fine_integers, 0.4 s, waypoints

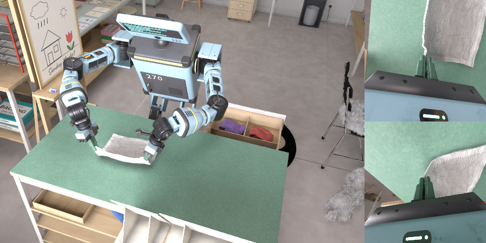R 637 -164 890, 4 31 -95, -100 3 -3, 3. L 637 100 908, 2 -37 -93, -100 4 -3, 3. Base. Camera 1673 529 2019, -76 -20 -63, -28 96 4
63735,-16408,89006,-20077,20631,2923,281,63719,9989,90841,19791,-20684,4137,256,0,0,0

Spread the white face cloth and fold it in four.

59675,-16513,90118,-19985,20125,1985,0,58793,9984,92389,19916,-21232,5178,0,-6,1,0
